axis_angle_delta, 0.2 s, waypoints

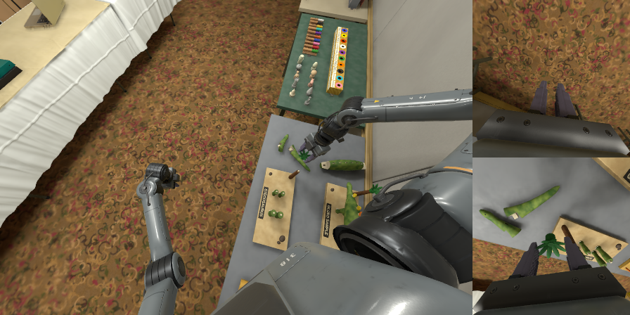R 258 -459 159, -2 21 -98, -96 26 7, 51. L 531 133 30, 0 0 -100, 87 -50 0, 20. Base. Camera 206 -31 854, 30 -20 -93, -56 -83 0

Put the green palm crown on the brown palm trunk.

right position: -1.1 1.7 1.0; rotation: 0.25 -0.11 0.96 9.4; gripper: 4.1
left position: 0.0 0.0 0.0
